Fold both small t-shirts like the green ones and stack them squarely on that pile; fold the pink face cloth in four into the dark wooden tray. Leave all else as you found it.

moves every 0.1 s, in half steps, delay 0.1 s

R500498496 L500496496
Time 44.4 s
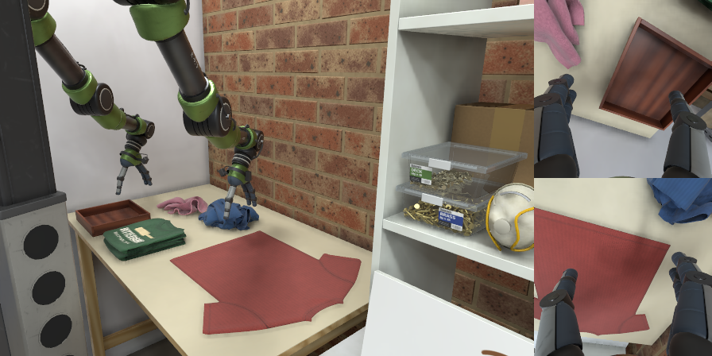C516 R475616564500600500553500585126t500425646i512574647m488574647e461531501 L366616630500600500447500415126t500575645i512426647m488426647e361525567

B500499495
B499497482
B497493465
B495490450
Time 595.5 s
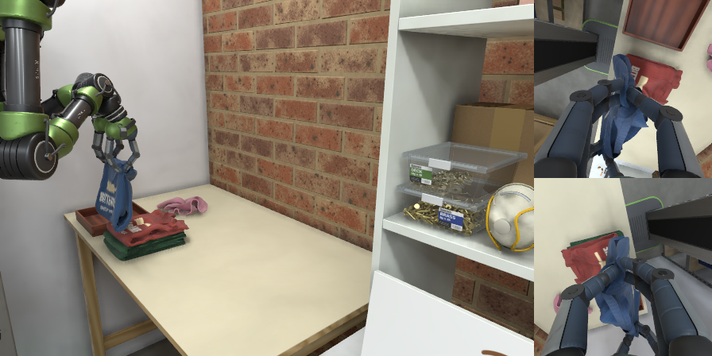C516 R388575541490599492413488453000t500487644i512504647m488505647e368546456 L367575572490599492566512574001t500511645i512493648m488493645e280547568

R506564502 L512564509
R517564513 L518564515
R530562524 L524562522
R538558531 L529558526
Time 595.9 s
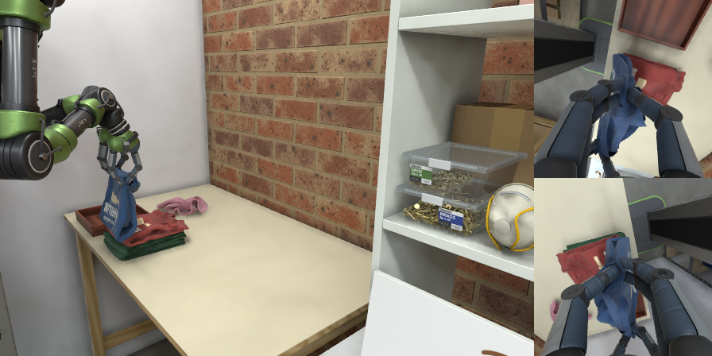C516 R389584541490599492413488453000t500487644i512504647m488505647e367546454 L369584573490599492566512574001t500511645i512493648m488493645e279547567

R539554533 L531556526
R538550531 L531552526
R534546530 L529546526500500500500
R532542524500500500500 L526540522
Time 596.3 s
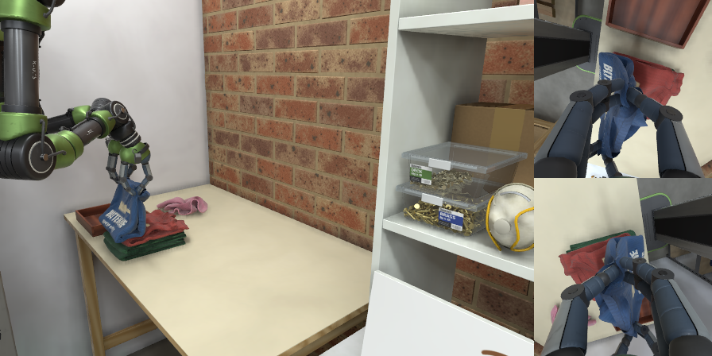C516 R395594547490599492413487453000t500487644i512504647m488505647e366547459 L374594578490599492566512574001t500511645i512493648m488493645e283548566

R530536524 L525536520
R527532520 L522532516499500502500
R523526519498500499500 L520526516
R515518512 L513518511
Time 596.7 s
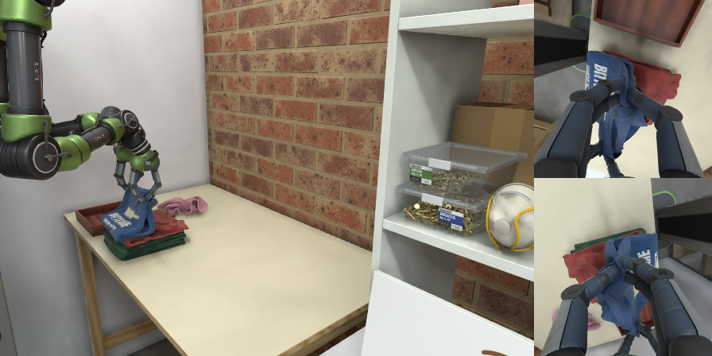C516 R400601551490599492413487453000t500487644i512504647m488505647e366548464 L379601582490599492566513574001t500511645i512493648m488493645e287548565

hold
R501502503
hold
hold
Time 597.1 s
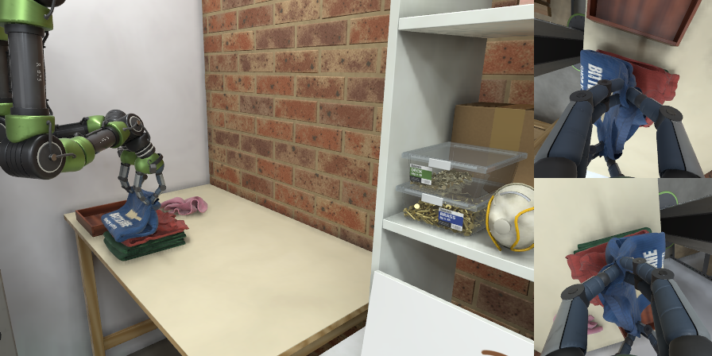C516 R403603553490599491413487453000t500487644i512504647m488505647e367548467 L380603583489599491566514574001t500511645i512493648m488493645e289549565

hold
hold
L501498498
hold
hold
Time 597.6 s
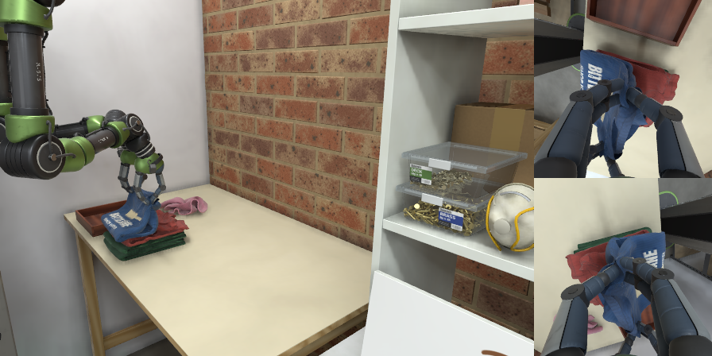C516 R403603553490599491413487453000t500487644i512504647m488505647e367548467 L380603583489599492566514574001t500511645i512493648m488493645e289549565

hold
L499500497
R500500500
R509500505499502502500 L506500502498500499500
R517500511499502504500 L514500509497500501500
R525502518 L522502516
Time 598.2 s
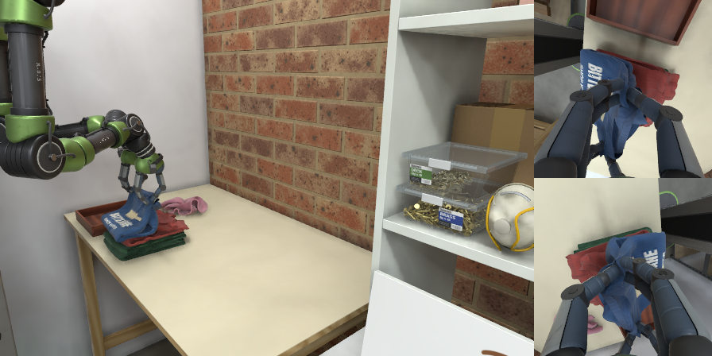C516 R403603553490599491413487453000t500487644i512504647m488505647e367549467 L381603583489599491566514574001t500511645i512493648m488493645e290549565

R530504522499500504500 L525504520497500503500
R534508523498500506500 L528508521497500503500
R535514526496500505500 L530514522496500505500
R537522526496500505500 L534524523496500505500
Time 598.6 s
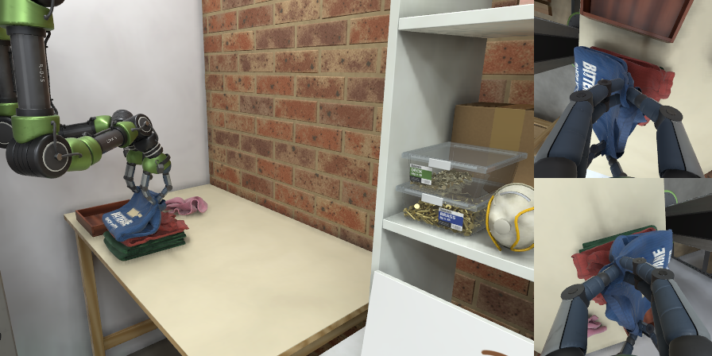C516 R407604556487599490413484454000t500487644i512504647m488505647e368549473 L385604586488599489565516574001t500511645i512493648m488493646e295549566

R539532527496500505500 L533532525496500505500
R535540526496500505500 L532540523496500505500
R532546523496500505500 L528544521496500505500
R527548519497500503500 L525548518496500505500
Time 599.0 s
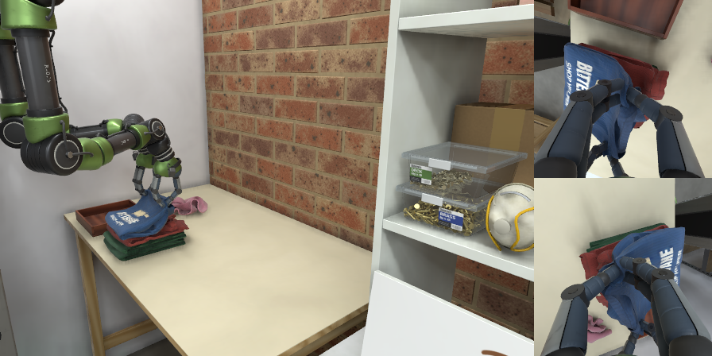C516 R413608560484598488413480454000t500487644i512504647m488505647e371550481 L390608589485598487565520574001t500511645i512493648m488493646e303550567

R522548515497500503500 L522548515
R517544513499500504500 L517546511497500503500
R514540509499500504500 L512542509
R511536506 L508536507497500501500
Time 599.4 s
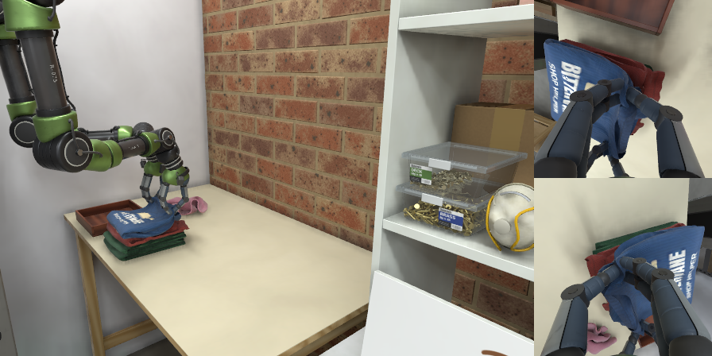C516 R418617564481597485414476454000t500487644i512504647m488505647e374549487 L394617593482597485564524573001t500511645i512493648m488493646e310549569

R507532505497500501500 L504532506499500502500
R503522503 L503520503499500502500
L502510501
hold
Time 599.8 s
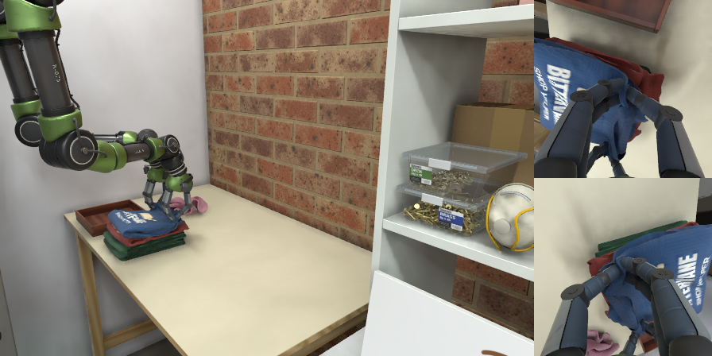C516 R419623565480597484415474455000t500487644i512504647m488505647e376549490 L396623594480597484564525573001t500511645i512493648m488493646e313549569

hold
hold
hold
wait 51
R498504499 L498506499
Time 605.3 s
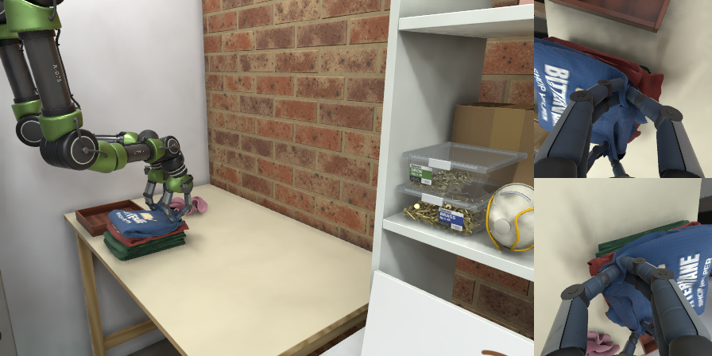C516 R420623565480597484415474455000t500487644i512504647m488505647e376549490 L396623594480597484564525573001t500511645i512493648m488493646e313549570

R498510499503500499500 L497512501
R497516501 L497516501503502499500
R497518501 L497516501
R497512501501500498500 L497512501
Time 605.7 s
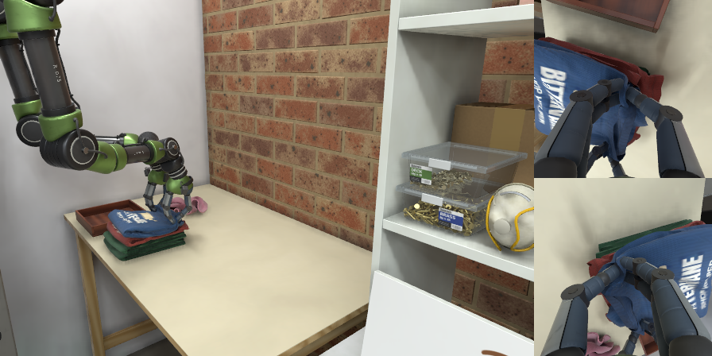C516 R419625565480597485414475455000t500487644i512504647m488505647e376549490 L396625594480597484564525573001t500511645i512493648m488493646e313549570

R498506499 L498508499501500498500
hold
hold
hold
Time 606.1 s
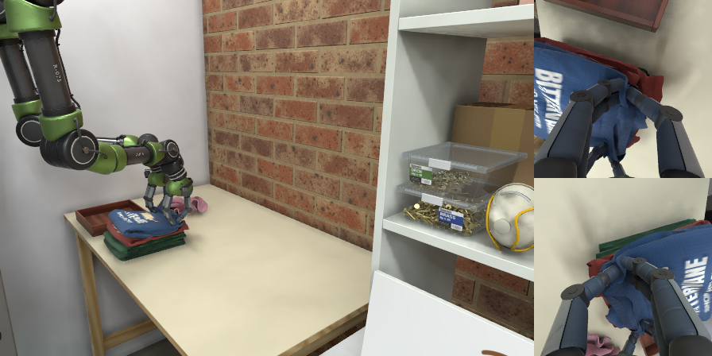C516 R419626565481597485414476454000t500487644i512504647m488505647e376549491 L396626594481597485564524573001t500511645i512493648m488493646e313549570

hold
L498498499
hold
R499500497
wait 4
L498500499
R500500500t500528484i500476486m500478487 Lt500473483i500524486m500520489
R502500501503500499500t500513493i500493494m500493494 L499500502503500499500t500488493i500508494m500506496
R504500501503500497500t500493500i500514499m500513499 L501500503503500497500t500508499i500489498m500488500
R504498501t500485501i500522499m500521500 L503500503t500517501i500480499m500481501
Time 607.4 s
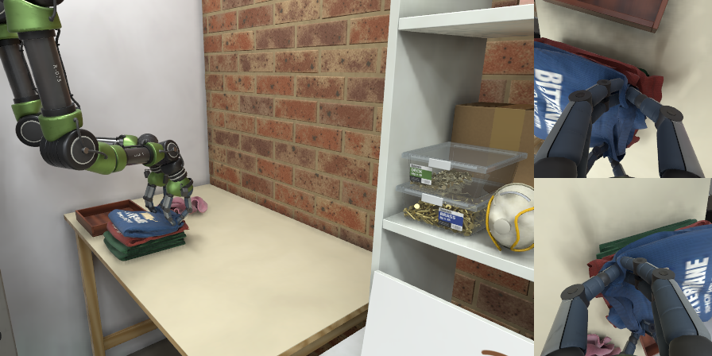C516 R420626565481597485414476454001t500488644i512506647m488506646e376549490 L396626595481597485564524573002t500511644i512492647m488492645e313549570

R504498501504500495500t500482502i500523500m500523501 L503498503503500497500t500520502i500479500m500479502
R504498501i500516501m500515501 L503498503503500497500t500515502i500485501m500486502
R504500501504500495500t500495501i500506501m500506501 L503498503504500495500t500505500i500494500m500495500
R504500501m500501500 L503498503i500499500
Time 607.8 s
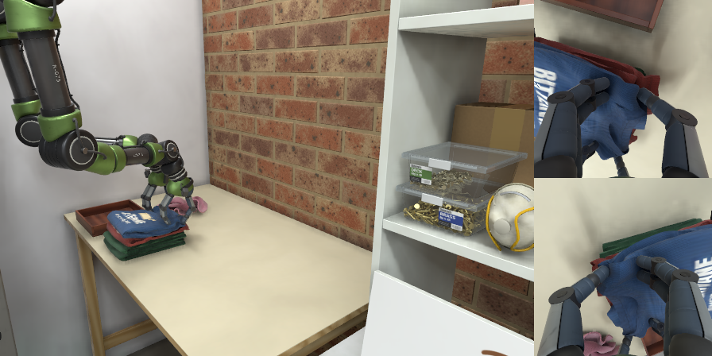C516 R421626566483598487414479454039t500471645i512528646m488527646e376549490 L397626595483598487565521573040t500529646i512472646m488472647e313549569

R504500501501500496500t500501500 L502498505504500495500t500499500
R504500501501500496500t500505499i500496499m500496499 L502498505t500496499i500503499m500504499
R504500501504500495500t500509498i500494499m500493499 L502500505503500497500t500491498i500507499m500507499
R504498501t500506498i500495499m500495499 L503500503503500497500t500489497i500509498m500509498
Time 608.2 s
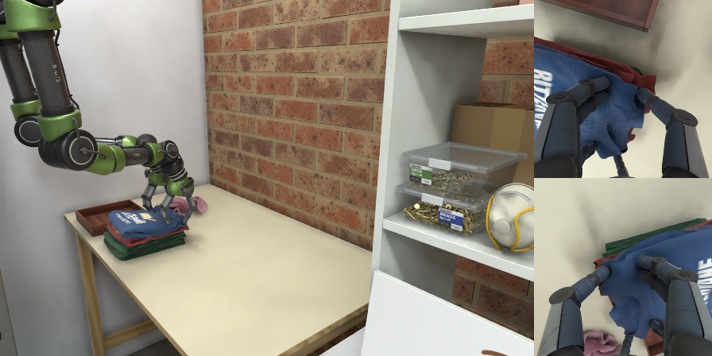C516 R422626566485598488413481454036t500473645i512526647m488526646e376549490 L397626596485598489565519573037t500527645i512473646m488474646e312549569

R504498501503500497500 L503500503503500497500t500502501i500499501m500498501
R504498501503500497500t500501500i500498500m500498500 L503498503504500495500
R504500501501500496500t500499501i500499500m500499500
hold
